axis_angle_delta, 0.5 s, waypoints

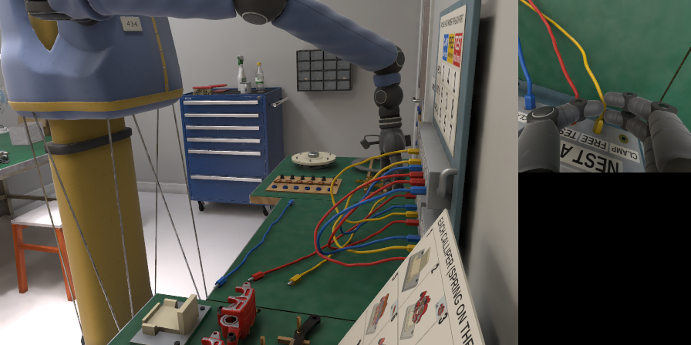R 894 102 91, 13 -12 -98, -32 93 -15, 0, tips 0 -13 157, 15 8 160, -15 10 160. Base. Camera 1048 -1067 499, -42 86 -29, 90 43 -5

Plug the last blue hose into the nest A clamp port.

position: -1.6 0.3 2.8; rotation: 0.11 0.57 0.82 1.1; gripper: 3.5; thumb: 0.0 -1.7 0.3; index: 0.0 2.0 0.1; middle: 0.0 1.8 0.0
base: 0.0 0.0 0.0
